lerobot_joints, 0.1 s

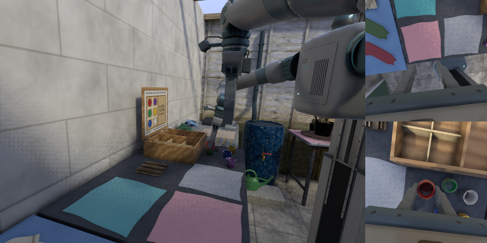R joints 70 55 -101 133 -130 80 -81, 455 -269 92, 20 -6 -98, -27 -96 0, 48. L joints 91 49 -80 126 -83 98 -118, 481 220 329, 0 0 -100, -27 -96 0, 59. Torso joints 811. Base. Camera 598 725 409, 2 -98 -19, -100 -3 4
{"right_j1.pos": 69.9, "right_j2.pos": 55.4, "right_j3.pos": -100.6, "right_j4.pos": 133.0, "right_j5.pos": -129.8, "right_j6.pos": 80.3, "right_j7.pos": -80.6, "right_grip.pos": 38, "left_j1.pos": 91.2, "left_j2.pos": 48.6, "left_j3.pos": -80.3, "left_j4.pos": 126.1, "left_j5.pos": -83.0, "left_j6.pos": 98.0, "left_j7.pos": -117.6, "left_grip.pos": 46, "t1.pos": 810.8, "forward.pos": 0.0, "left.pos": 0.0, "turn_left.pos": 0.0}

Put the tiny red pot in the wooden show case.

{"right_j1.pos": 75.4, "right_j2.pos": 56.0, "right_j3.pos": -97.7, "right_j4.pos": 133.5, "right_j5.pos": -122.1, "right_j6.pos": 82.8, "right_j7.pos": -83.2, "right_grip.pos": 34, "left_j1.pos": 91.2, "left_j2.pos": 48.6, "left_j3.pos": -80.3, "left_j4.pos": 126.1, "left_j5.pos": -82.9, "left_j6.pos": 98.0, "left_j7.pos": -117.7, "left_grip.pos": 46, "t1.pos": 810.4, "forward.pos": 0.0, "left.pos": 0.0, "turn_left.pos": 0.0}
